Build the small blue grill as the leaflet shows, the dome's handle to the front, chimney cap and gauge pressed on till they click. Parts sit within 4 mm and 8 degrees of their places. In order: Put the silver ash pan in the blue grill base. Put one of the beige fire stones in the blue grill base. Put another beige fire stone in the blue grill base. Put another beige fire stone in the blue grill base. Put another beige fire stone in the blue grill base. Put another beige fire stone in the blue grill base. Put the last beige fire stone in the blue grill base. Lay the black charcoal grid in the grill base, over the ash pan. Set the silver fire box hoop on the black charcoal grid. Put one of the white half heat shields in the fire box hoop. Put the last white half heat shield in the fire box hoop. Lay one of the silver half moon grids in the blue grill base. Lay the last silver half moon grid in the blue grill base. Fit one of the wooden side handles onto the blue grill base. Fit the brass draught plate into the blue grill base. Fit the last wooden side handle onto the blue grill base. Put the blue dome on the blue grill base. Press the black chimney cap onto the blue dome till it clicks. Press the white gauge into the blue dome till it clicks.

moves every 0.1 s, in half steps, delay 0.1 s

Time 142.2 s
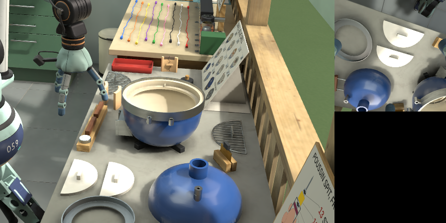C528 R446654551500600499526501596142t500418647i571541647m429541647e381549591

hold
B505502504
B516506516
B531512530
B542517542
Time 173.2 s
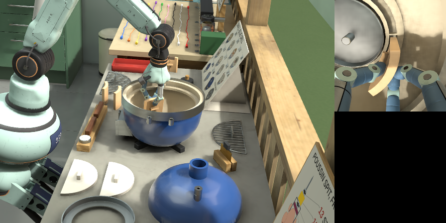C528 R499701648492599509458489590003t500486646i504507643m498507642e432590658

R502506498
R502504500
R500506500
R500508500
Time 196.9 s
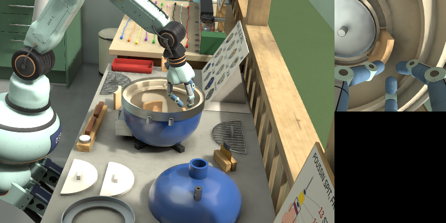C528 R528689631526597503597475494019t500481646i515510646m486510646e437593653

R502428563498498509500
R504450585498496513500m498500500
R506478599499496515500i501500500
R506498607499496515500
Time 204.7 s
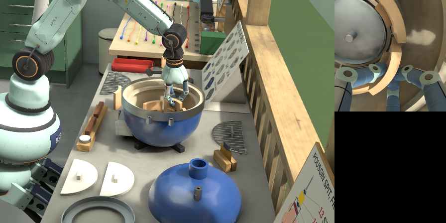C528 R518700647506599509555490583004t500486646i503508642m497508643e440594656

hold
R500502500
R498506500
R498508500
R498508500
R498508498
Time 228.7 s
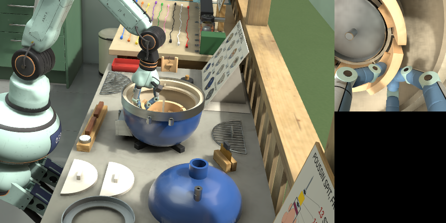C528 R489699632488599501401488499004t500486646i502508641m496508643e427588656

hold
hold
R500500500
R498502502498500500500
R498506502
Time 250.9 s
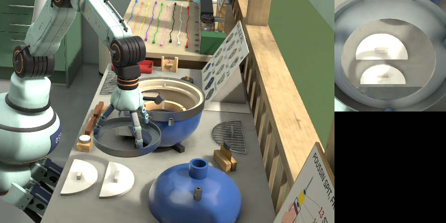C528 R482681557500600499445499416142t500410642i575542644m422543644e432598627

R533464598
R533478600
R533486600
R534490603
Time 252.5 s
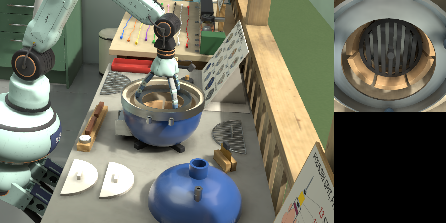C528 R508690632500600499445499416142t500409642i575542644m422542644e432590655

R500504498
hold
hold
R499502496500500502500
R499506494
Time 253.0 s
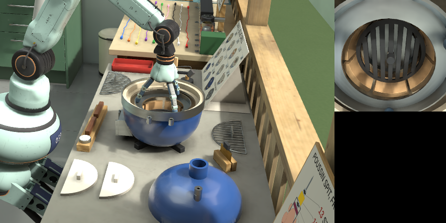C528 R508693631500600499446500416142t500409642i575542644m422542644e433591655

R499516496
R500522498
R500514500
hold
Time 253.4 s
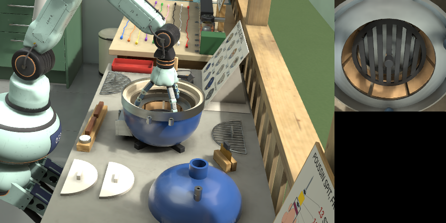C528 R508697631500600500445499416142t500409642i575542644m422542644e435592654

R500500500500500500500
hold
Rt500509504i489495502m512496502
R500498500t500521505i484492503m517493503
hold
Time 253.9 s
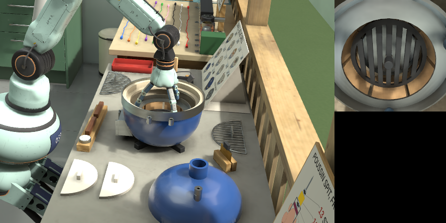C528 R508698631500600499446499416142t500410642i575542644m422542644e435592654

R500500500i486492501m513493501
R500498500t500506500i489494500m510494500
R500482500t500503500i489494500m510494500
R498460498t500503500i489494500m510494500
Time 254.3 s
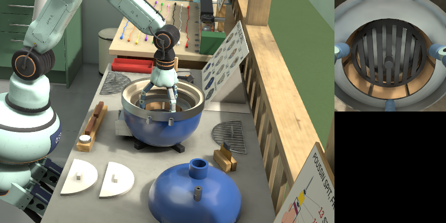C528 R508697631500600499445499416118t500431647i556532646m442534647e435592654

R491438494500502500500t500504500i489494500m510494500
R483428485500508500500t500507500i489494500m510494500
R467432464500516500500t500510500i489494500m510494500
R449444445500524502500t500511500i489494500m510494500
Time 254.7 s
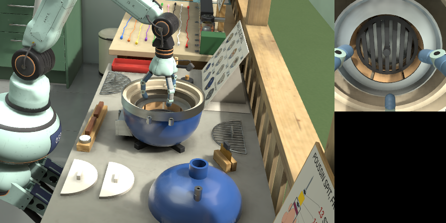C528 R506685629500600499443500418096t500436647i544525646m453527647e429589655

R434466431500532502500t500511500i490494500m510494500
R427488424500536502500t500510500i490494500m511494500
R426500422500536500500t500509500i490494500m511494500
R426502420498536500500t500512500i490494500m511494500
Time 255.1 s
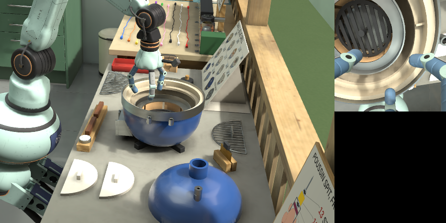C528 R493677615500600500426500432069t500449647i532519646m465520647e420585655

R426502422498534502500t500512500i491495500m511494500
R426502422498534502500t500512500i496497500m506497500
R426502420498536502500t500512500i497498500m505497500
R428504422500536502500t500512500i498499500m503498500
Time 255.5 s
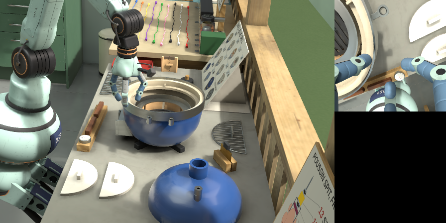C528 R476677598500600500411500454043t500463647i522513646m477513647e416584655

R431522424500534500500t500505498i493496497m508495497
R436542429498530500500t500518493i476486487m525486487
R444566441498526502500t500504499i496498498m505497498
R456584451498522502500t500514495i486492492m514492492
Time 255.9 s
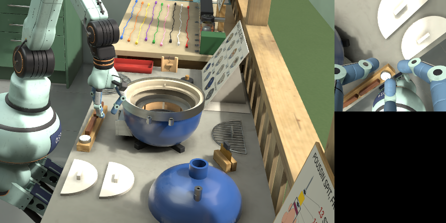C528 R460681582501600501402501478021t500475645i514508643m486508644e417585649

R461594456498520502500t500495504i513508507m487508506
R462594458498518500500
R462590458498518500500
R464586462498518500500
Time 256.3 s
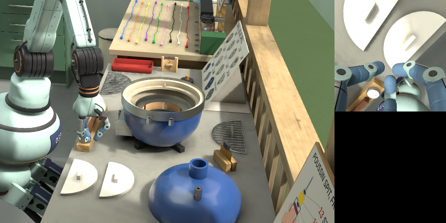C528 R451700572500600501400500494019t500480645i514508645m486508644e421589638

R474566470498512500500
R480548479498508500500
R490524490
R498508498500502500500
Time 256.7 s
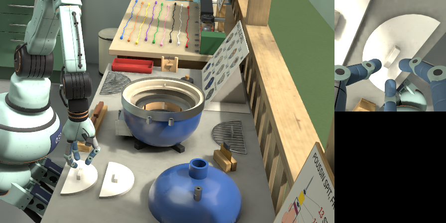C528 R445715565500600500400500504029t500477647i520512647m481512646e424594627

hold
hold
R498518500498500500500t500501499i499499499
R498534498t500504499i494497498m504497499
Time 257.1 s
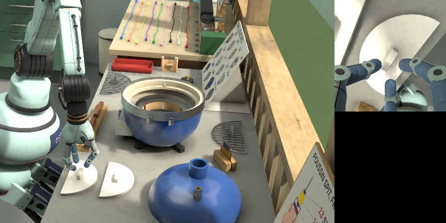C528 R444716565500600501400500505029t500477647i520512647m481512646e424594626

R498540498t500501500i499499500m499500500
R498534500t500504499i494496498m505497498
R500520500t500499501i502501501m499501501
R500506500
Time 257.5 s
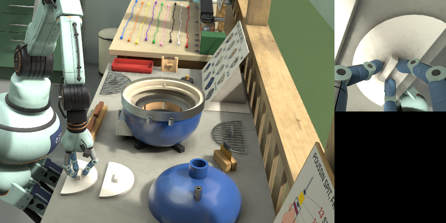C528 R444724565500600500400500505024t500479646i517510646m482510646e426597622

hold
Rt500497501i503502501
Rt500505501i496498501m504498501
Rt500507498i494497497m506496497
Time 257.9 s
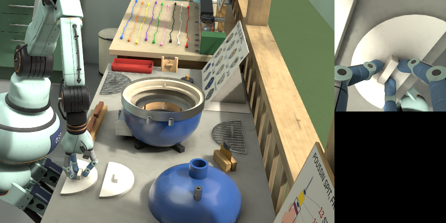C528 R444725565500600500400500505025t500479646i518510646m482510646e426598622

Rt500519491i477487487m522487487
Rt500529481i465480471m534480471
Rt500531478i467479470m533480470
Rt500531478i475480476m525481476
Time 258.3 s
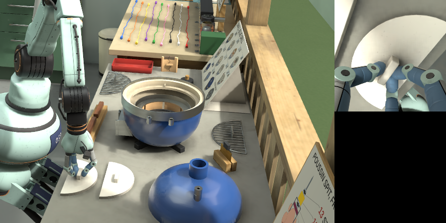C528 R444725565500600500400500505005t500485645i505507641m494507641e426598622

Rt500530480i474481474m527481474
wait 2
R500476502
R503450504500496500500
R513426516500480500500
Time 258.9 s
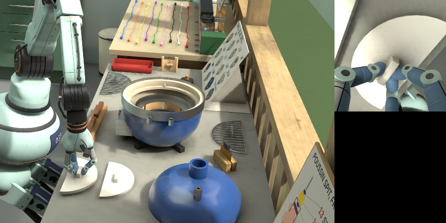C528 R444722565500600500400500504005t500485645i505507641m494507642e426597623

R524414530500460500500
R534408542500444500500
R540404551500434500500
R543404553500430500500
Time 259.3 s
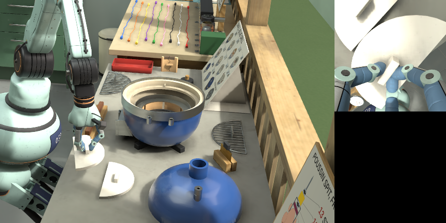C528 R450703572500600499404500472005t500485645i505507641m494507642e422590636

R543402555500426500500
R540408551502430500500
R540418547502436500500
R540436547502436500500
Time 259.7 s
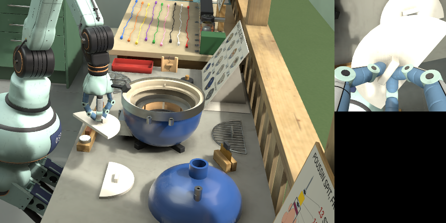C528 R459683583500600499431499428005t500485645i505507641m494507642e416585650

R537454546502438500500
R535474544502440500500
R537486544500440500500
R538492548500438500500
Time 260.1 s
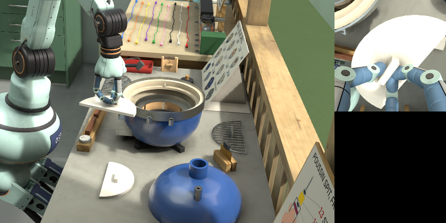C528 R467675593500600499471499404005t500485645i505507641m494507642e413583656

R540492551502432500500
R543492553502430500500
R543492553502428498500
R543492553502428498500
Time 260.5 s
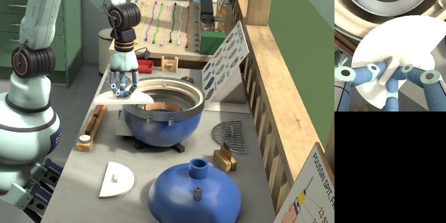C528 R476673604500600499523499403005t500485645i505507641m494507642e413583658

R542492551500430500500
R542494551500432500500
R540494549502434500500
R535494546502438500500
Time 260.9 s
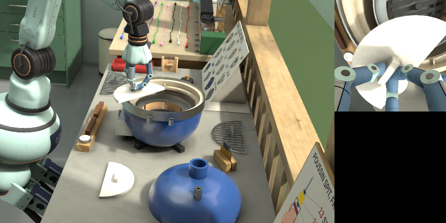C528 R486672616500600499569500428005t500485645i505507641m494507642e414583659

R535500544502440498500
R537510544502442498500
R534524542500442500500
R532546539500446500500
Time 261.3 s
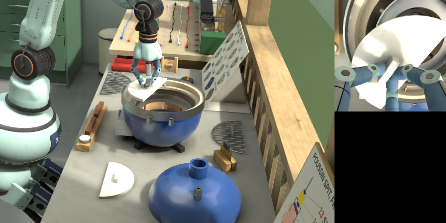C528 R494674626500600500594500466005t500485645i505507641m494507642e416584659

R529564533500454500500
R516562521502472500500
R506550509502488500500
R500526502
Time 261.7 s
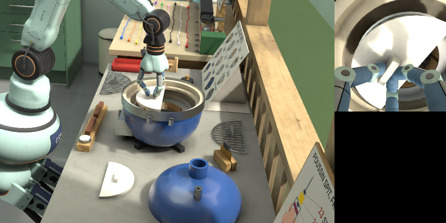C528 R499687632500600500600500495005t500485645i505507641m494507642e423586657

hold
hold
hold
R500500498
R498504498498498498500
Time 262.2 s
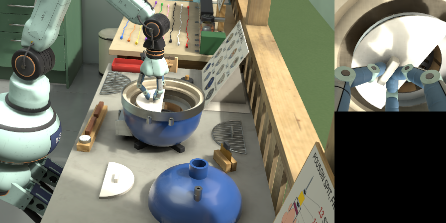C528 R499689632500600500600500495005t500485645i505507641m494507642e425587657

R498508498
R498510498498498500500
R500510500
R500510500
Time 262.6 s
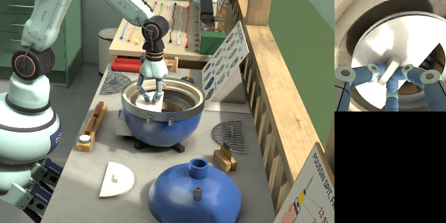C528 R499691631500600499600500496005t500485645i505507641m494507642e425587657

R500510500
R500508500
R500508500
R500510500
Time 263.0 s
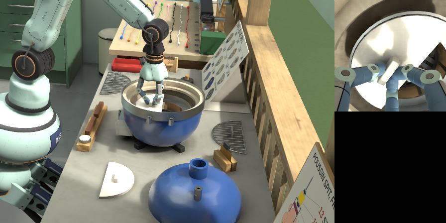C528 R499693631500600499600500496005t500485645i505507641m494507642e426587656

R500510500
R500506500
hold
hold
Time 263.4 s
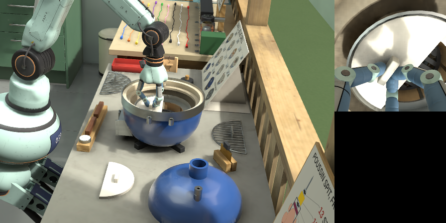C528 R499696631500600499600500496005t500485645i505507641m494507642e427588656

hold
R500500500t500516492i485489489m515489489
Rt500501500i499500500m501500500
Rt500498500i502501500m498501500
Rt500496500i503502500m497502500
Ri503501499
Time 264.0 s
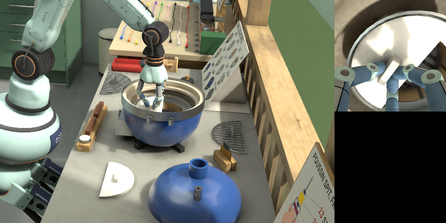C528 R499695631500600499600500496010t500483646i506509642m492508642e427588656

Rm498501500
Rt500498500
Rm499500500
R500490500
R498472500t500499500
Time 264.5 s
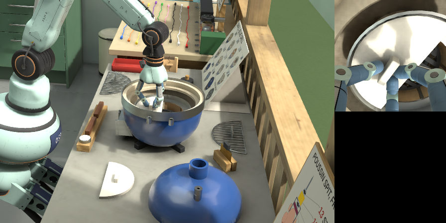C528 R499695631500600499600500496015t500480645i508510642m490509642e427588656

R497452494t500501500i502500501m499500500
R495438485t500499501i506501503m495501502
R489436465i508502504m493502503
R481440441t500498501i508502503m492502503
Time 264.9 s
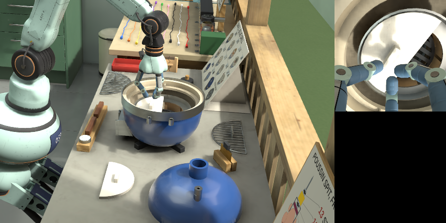C528 R498684629500600499600500496018t500479646i512510643m488510643e423586657

R473456420i506501502m494501502
R470480408500500500500t500498501m496501502
R469496402t500499500
R469500402t500499500i502500501
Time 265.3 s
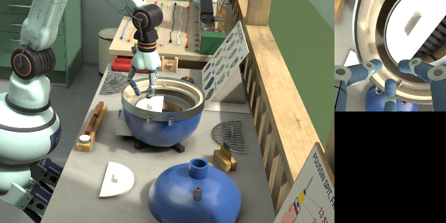C528 R492677611501600500600499496028t500478647i518511646m481511646e420585655

R468502404
R470502404
R470514406
R471534410
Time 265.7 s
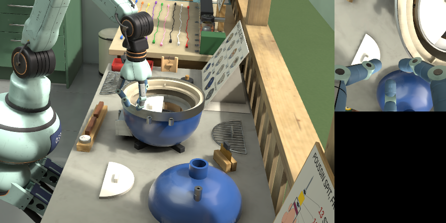C528 R485677590500600500600500496029t500477646i520511647m480512647e423587649

R475556419
R479572431
R481582445
R486592456500502500500
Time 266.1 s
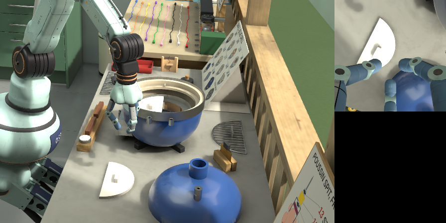C528 R479690573500600500600500496029t500477646i520511647m480512647e428592638

R489594463
R490592467
R491578473
R492558481
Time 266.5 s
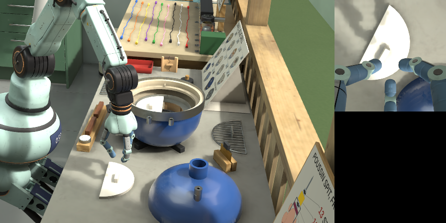C528 R476710565500600501600500496029t500477646i520511647m480512647e434599627

R496534489
hold
R500504498
R500500500
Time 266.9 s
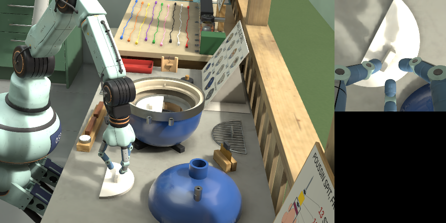C528 R475716563500600500600500496029t500477646i520511647m480512647e436603623

hold
R500508500t500502500i496498499m503498499
R500528500t500506498i492496497m508495497
R500540498t500503499i496498498m504498498
R500540498t500499501i502501501m498501501
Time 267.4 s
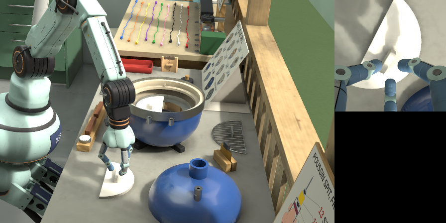C528 R475719563500600500600500496024t500479646i517509646m483510646e437604622

R498528498
hold
R500502500t500499500
Ri501501500
